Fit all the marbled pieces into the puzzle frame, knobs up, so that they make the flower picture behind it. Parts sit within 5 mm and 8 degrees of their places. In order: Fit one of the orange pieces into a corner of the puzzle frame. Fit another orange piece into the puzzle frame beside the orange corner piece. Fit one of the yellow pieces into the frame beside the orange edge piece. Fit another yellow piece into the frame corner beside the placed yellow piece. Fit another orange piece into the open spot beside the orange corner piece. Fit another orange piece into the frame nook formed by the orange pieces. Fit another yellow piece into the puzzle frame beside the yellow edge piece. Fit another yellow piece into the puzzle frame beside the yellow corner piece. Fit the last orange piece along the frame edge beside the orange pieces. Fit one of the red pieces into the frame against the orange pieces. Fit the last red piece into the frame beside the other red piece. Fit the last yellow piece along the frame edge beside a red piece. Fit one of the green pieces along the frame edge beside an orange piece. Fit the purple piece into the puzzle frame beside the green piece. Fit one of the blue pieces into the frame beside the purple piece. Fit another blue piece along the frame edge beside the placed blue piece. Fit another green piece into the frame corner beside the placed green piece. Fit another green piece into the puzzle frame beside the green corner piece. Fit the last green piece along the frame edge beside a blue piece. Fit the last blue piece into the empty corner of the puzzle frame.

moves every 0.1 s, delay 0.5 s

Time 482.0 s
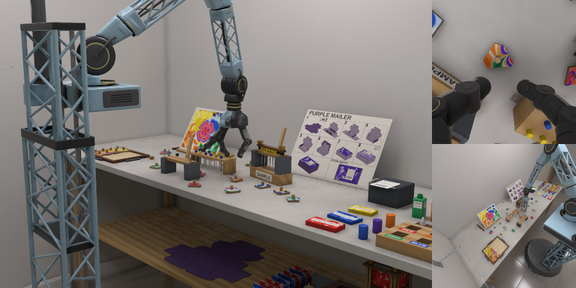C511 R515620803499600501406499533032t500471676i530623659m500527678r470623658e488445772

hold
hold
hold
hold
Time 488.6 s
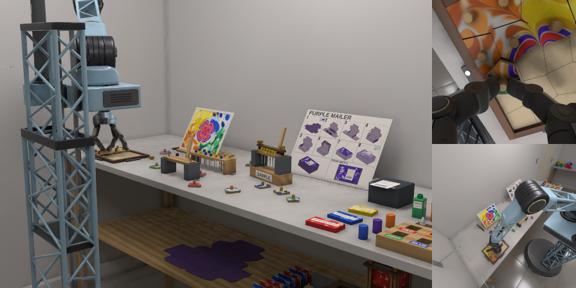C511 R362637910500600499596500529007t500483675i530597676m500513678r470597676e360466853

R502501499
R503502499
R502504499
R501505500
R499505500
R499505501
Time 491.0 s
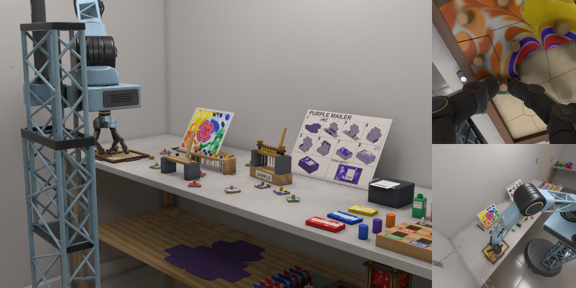C511 R362641910500600500596500529011t500481675i530597676m500515678r470597676e360469855

R527475475500517500500i500507494r500507494
R537481467499522500500
R543482462499525500500
R547483458500527500500
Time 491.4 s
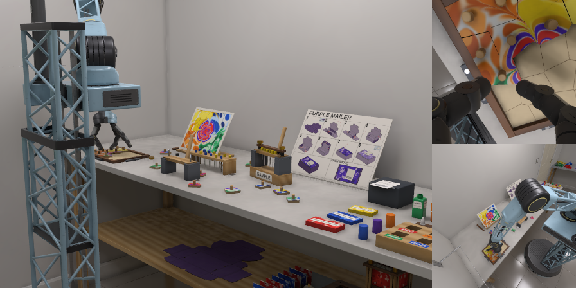C511 R363633909500600500596500527031t500471675i530613667m500526678r470615665e360464853

R548484456500527500500
R549485455499527500500
R550486455499527500500
R550487453499527500500
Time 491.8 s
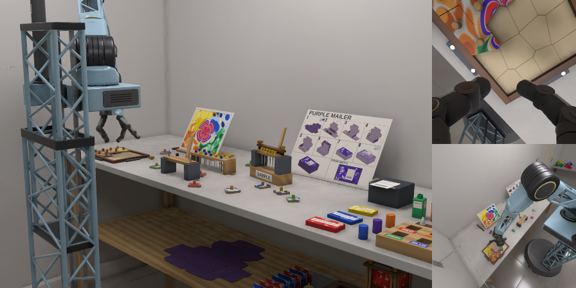C511 R375623898500600500600500502031t500471675i530614666m500526678r470624657e365452846

R551488451499527500500
R552489449499527500500
R552490448500527500500
R552492445500527500500e540486483
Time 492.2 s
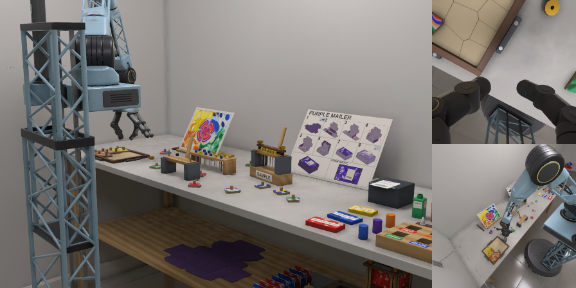C511 R395616881500600500593500464031t500471675i530614666m500526678r470624657e376441841

R551494444499527500500e533491485
R548497445499526500500e530495489
R546500445499525500500e528499492
R545501445499524500500e521503498
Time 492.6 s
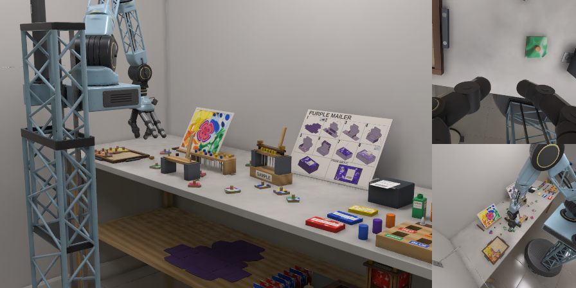C511 R415611861500600500573500431031t500471675i530614666m500526678r470624657e392432834

R543502445500524500500e513508505
R543502445500524499500e520510505
R547503443499526499500e535511499
R550508441499527500500e549515496
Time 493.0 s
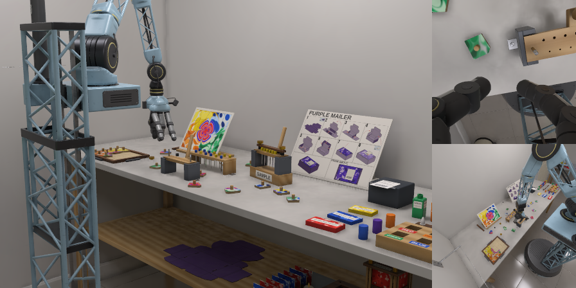C511 R436609839500600500542501409031t500471675i530614666m500526678r470624657e409427827

R549517439499527500500e556525498
R538526444500524499500e555536505
R524534452500520499500e548545514
R514538458499517499500e542553519
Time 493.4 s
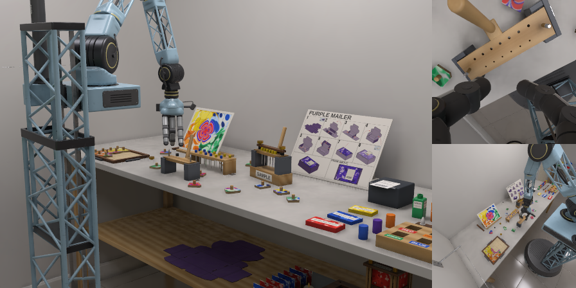C511 R453609816500600501509501400031t500471675i530614666m500526678r470624657e418430827

R511539466499513500500e536555519
R510537475500510500500e531552515
R506529486500506499500e520539511
R502519494e509524509
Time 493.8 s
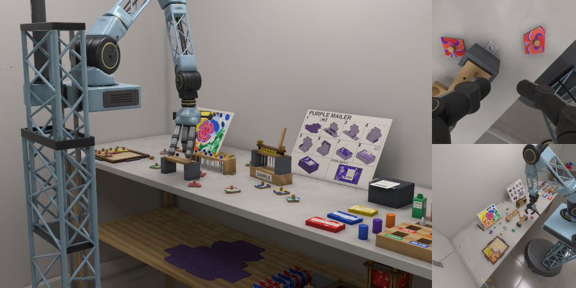C511 R471617793500600501473501404031t500471675i530614666m500526678r470624657e440439827

R500509500e501512506
Re499505503
hold
hold
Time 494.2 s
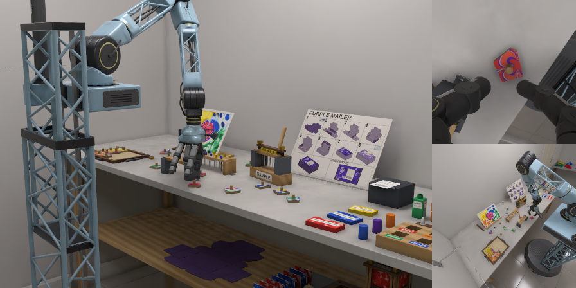C511 R476633781499600501456500410031t500471675i530614666m500526678r470624657e456460833

R499502498t500502500i500511491m500497500
R499505497t500504500m500496500
R499509497m500496500
R500512499t500504500m500496500
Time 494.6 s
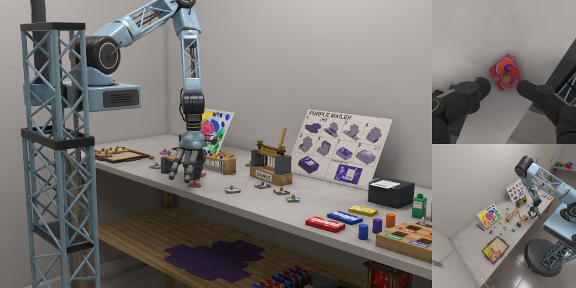C511 R476636780500600500456500410031t500471675i530614666m500526678r470624657e459467835

R500511499t500504500i500501499m500496500
R500507500m500496500
R499503500t500504500m500496500
Rm500496500
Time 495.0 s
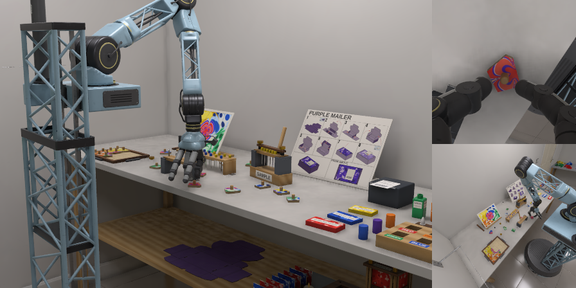C511 R475638779500600500456500410026t500473675i530623659m500523678r470624657e459468836

R500500500t500504500m500496500
Rm500496500
Rt500504500m500496500
R500499500m500495500
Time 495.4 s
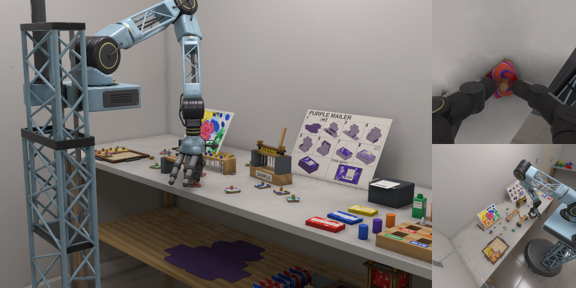C511 R475641779500600500456500410018t500478675i530624658m500519678r470624657e461473838

R500494500t500501500i500501499m500497499
R500486500t500503499i500499501m500493497r500495504
R501472501t500506497i500494505m500489494r500493506
R501460505500499501500i500491507m500490495r500492506e486449480
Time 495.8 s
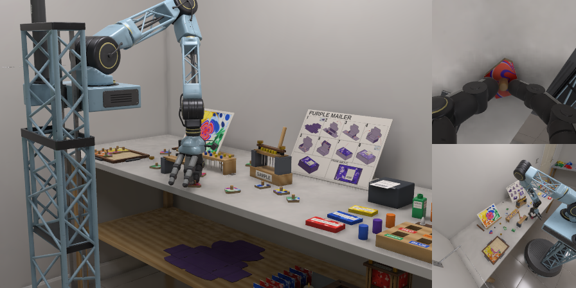C511 R475641779500600500456500410010t500481675i530623658m500515678r470624657e460474838

R501455513500496501500t500508497i500491507m500489496r500492506e474445482
R500455521500492500500i500492506r500492506e466446483
R495457530500489500500t500507498i500492505r500492505e460445482
R485457538500485500500i500493505r500492505e452445481
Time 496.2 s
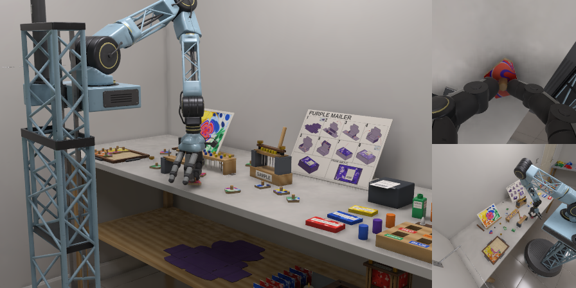C511 R475638779500600500456500410008t500482676i530622659m500513678r470622659e460471837

R474460544499481500500i500494504r500492505e444451484
R464474552499477500500i500495503r500492505e444466495
R458490558500475500500i500499500r500492504e449484506
R455500562500474501500i500499500r500493504e452495513
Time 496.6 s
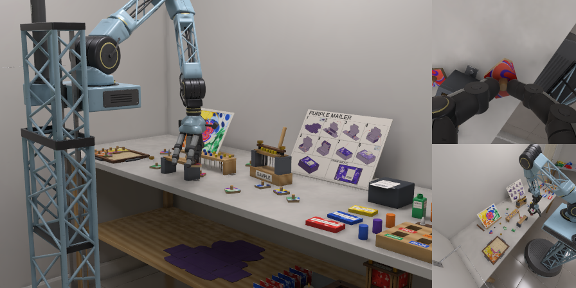C511 R476620785500600500463500407007t500483675i530612668m500513678r470612667e450450830

R455502563500473501500i500498501r500494503e452498514
R455502563500473501500i500495502e452502515
R456503564501473500500e451505516
R456504563501473500500i500496502e450508515
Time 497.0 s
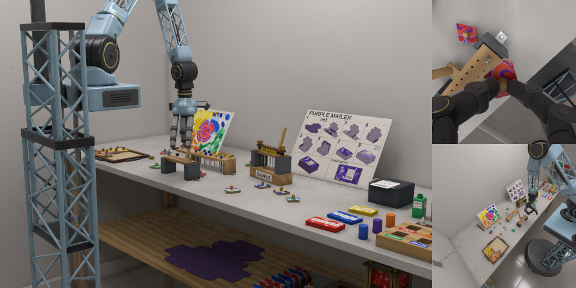C511 R464606804501600500490500401007t500483675i530604673m500513678r470602673e429430823

R454505562501473500500i500495502e451510514
R453506560500473501500e453513513
R453506559501473501500e456514511
R454508557501473500500e460515510
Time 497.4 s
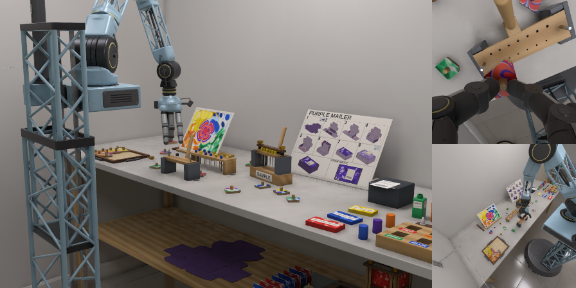C511 R446607829500600499527499404007t500483675i530600674m500513678r470595676e409429829

R454509556501473500500e463516509
R454510554501473500500e467518510
R454511552501473501500e469519509
R454511550501473501500e473520510
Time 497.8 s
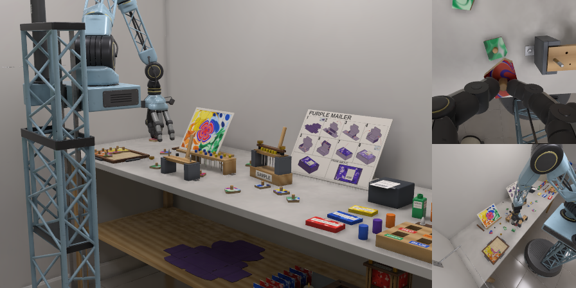C511 R430609851500600499557499418007t500483675i530595676m500513678r470595676e387433835

R455512548501473500500e475522510
R456513548501473500500
R457515547501473500500
R458516545501474501500
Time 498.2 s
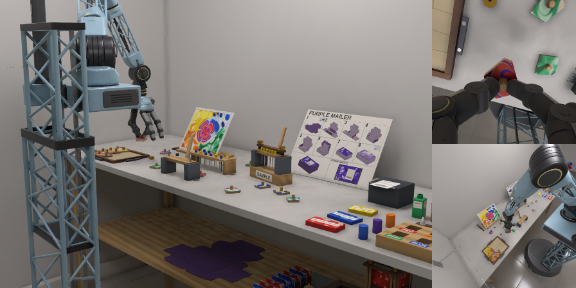C511 R409614876500600499587499450007t500483675i530595676m500513678r470595676e370441840

R461516543501475500500
R466517537501478500500
R473519529501482500500
R483523519501489501500
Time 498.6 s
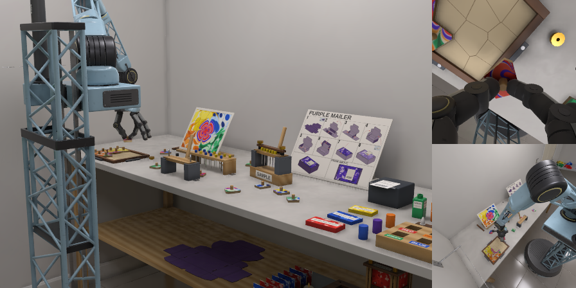C511 R390619896500600499599500486007t500483675i530595676m500513678r470595676e359450844

R492526511501494501500
R497524504
R500516501e500512505
R500507499
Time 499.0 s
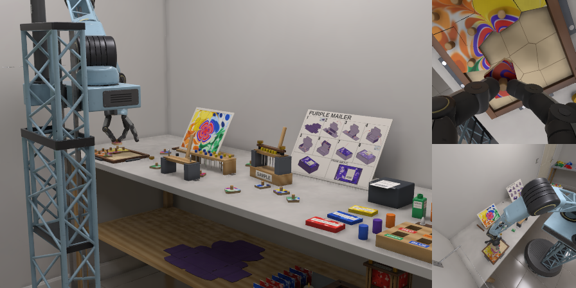C511 R375626913501600499598500520007t500483675i530595676m500513678r470595676e352462848

hold
R501500500
R501500500
hold
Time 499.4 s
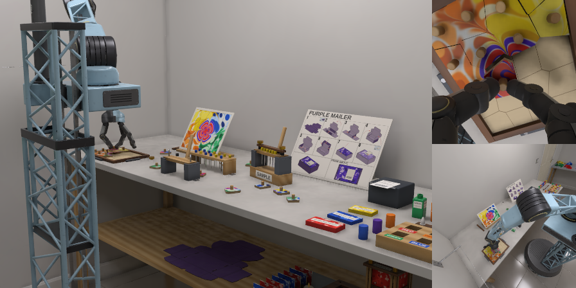C511 R371636917500600499596500528007t500483675i530595676m500513678r470595676e351471853

R501500499
R502502499500499499500
R503504500499499499500
R501505500
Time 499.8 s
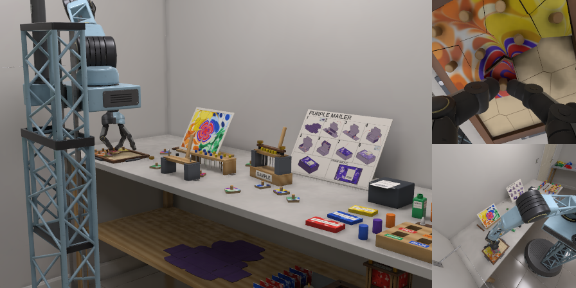C511 R371637917500600500596500528007t500483675i530595676m500513678r470595676e351473853

R500505500
R499505500
R498505501
R497505501
hold
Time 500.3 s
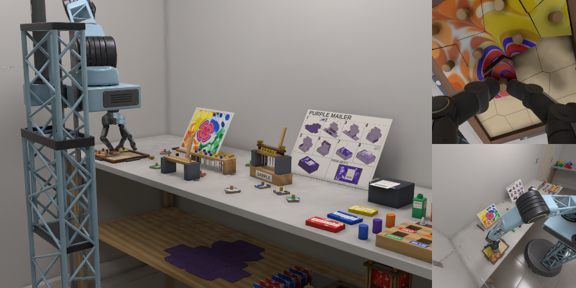C511 R372638917501600500596499529007t500483675i530595676m500513678r470595676e351473854

R499501500
hold
hold
R500501500t500505498m500492497
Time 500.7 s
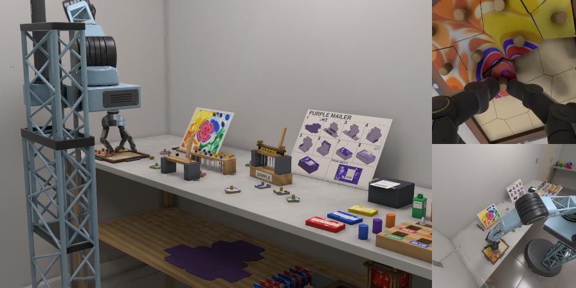C511 R371640917501600499596500529007t500483675i530595676m500513678r470595676e351476854

Rt500502499m500497499
Rt500499500m500501500
hold
R500500500t500499500m500501500
R500498500t500498500m500501500
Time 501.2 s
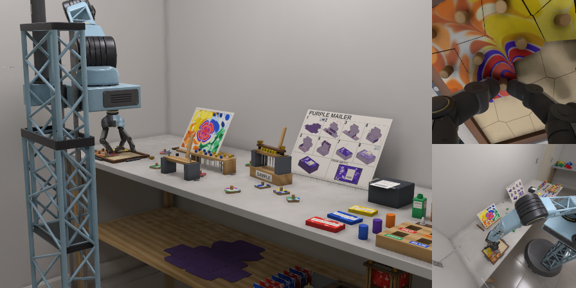C511 R371641917501600499596500529008t500482675i530595676m500514678r470595676e350476855

R500493499t500496500m500503500
R501485499t500496500m500504500
R506473498500502500500i500510495m500504500r500510495
R514464496499504500500t500499500i500519489m500503500r500517491
R528465492498507500500i500520488r500522486
R541472487497510499500i500518488r500518487
R555478483496514499500i500512491r500512491e520485499
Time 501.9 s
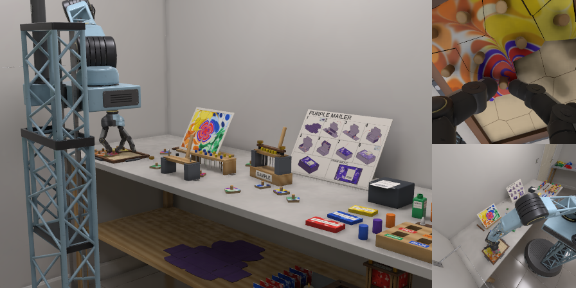C511 R371640917501600499596500529012t500480675i530595676m500516678r470595676e350475854

R563479480495517500500i500508494r500507494e525487501
R568480477495519500500e529489502
R568481476495519500500i500502498r500502498e531490502
R566482474495518500500e532491502
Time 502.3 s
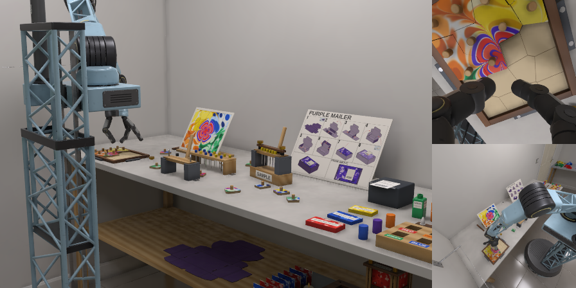C511 R378626915501600498598500522019t500477675i530614665m500520678r470614665e352466851

R565483472495518501500i500501499e532492502
R563484469495518501500i500504496
R561485466495519501500
R559486464496519501500
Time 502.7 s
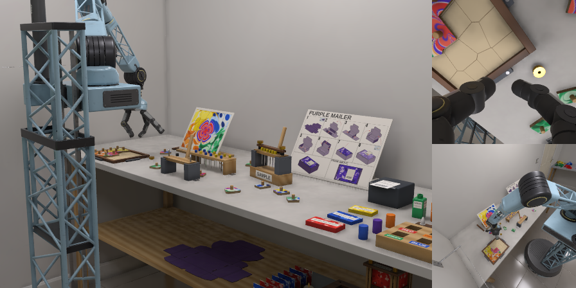C511 R403618907500600492600500498019t500477675i530624657m500520678r470623658e362459850

R557487461496518501500i500503498
R555488458496518502500e534497498
R552489456496518502500
R549490452495518503500
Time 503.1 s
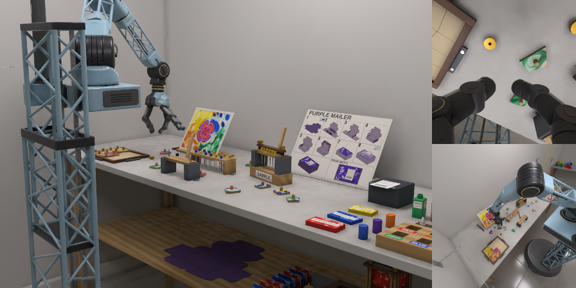C511 R429611895496599486596500472019t500477675i530622659m500520678r470624657e376456851

R546492449496518503500
R541501444496519503500e538501497
R535512441496519503500e539508499
R530529438497518503500e546518502
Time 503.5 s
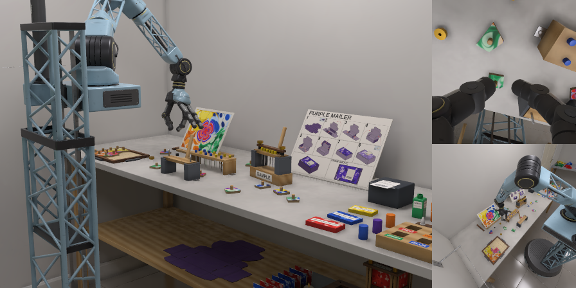C511 R449606881490598484587500451019t500477675i530623658m500520678r470624657e391453850

R528542437497518503500e554527502
R523550438498517503500e556533502
R517550445498515503500
R509545457499511502500
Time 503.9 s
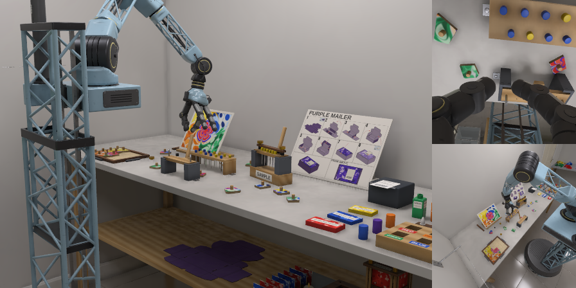C511 R470604858480596482569500427019t500477675i530625657m500520678r470624657e406451848

R504537470499507501500
R500526483500504500500
R497516493
R498507498
